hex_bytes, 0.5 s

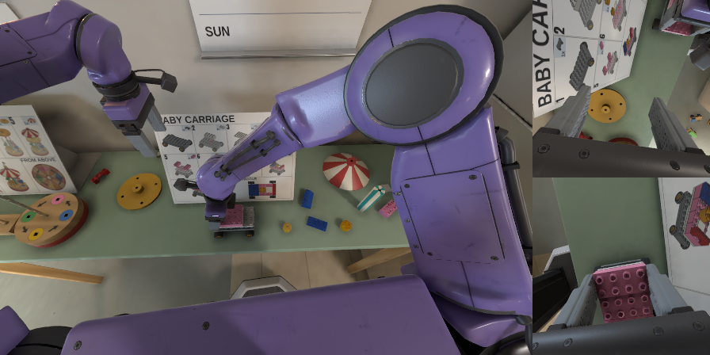R -150 536 226, -25 97 -1, -5 0 100, 63. L -273 338 338, -1 100 0, 5 0 -100, 76. Base. Camera 619, 0 83 55, 100 0 0

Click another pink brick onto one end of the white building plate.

7E87FF86B7EE7E07FF73980080080080080080031E800800800
